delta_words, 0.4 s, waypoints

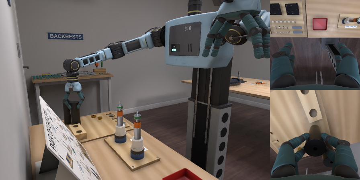R -334 291 950, 0 100 0, -98 0 -20, 26, tips 19 -20 130, 19 22 131, -19 24 131, -19 -23 131. L 241 3 448, 0 100 0, -51 0 86, 112, tips 19 66 131, 19 -66 131, -19 -66 131, -19 66 131. Base. Camera 416, 0 21 98, 100 0 0

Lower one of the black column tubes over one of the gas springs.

R right 5 up 25 near 3 close 15t499525488i500463480m500462480r500538479 L right 0 tipaway 0 B500500500
